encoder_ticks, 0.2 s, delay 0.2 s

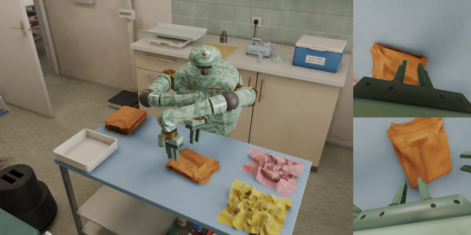R joints 112 -4 -80 95 -142 125 -20, 462 97 94, 23 1 -97, 94 -28 22, 29. L joints 131 5 -118 64 -92 102 12, 621 65 88, -2 11 -99, -11 -99 -11, 29. Torso joints 165. Base. Camera 1594 642 1001, -74 -42 -52, -49 87 -2
3321,1998,1134,3126,429,3475,1816,29,3539,2106,701,2773,1001,3209,2180,29,165,0,0,2048

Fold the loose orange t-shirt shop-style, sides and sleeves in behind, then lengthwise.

3307,2027,1138,3165,433,3453,2019,29,3529,2072,689,2731,1005,3237,2161,31,166,0,0,2048
